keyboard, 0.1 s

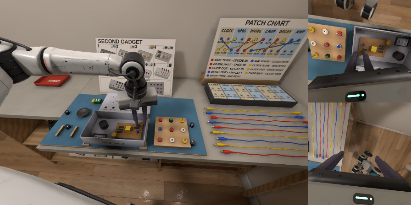R 437 203 22, 0 100 0, 3 0 -100, 128. L -56 413 297, 0 100 0, -98 0 -22, 22. Base. Camera 457, 0 70 71, 100 0 0

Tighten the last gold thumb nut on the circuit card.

L> x22
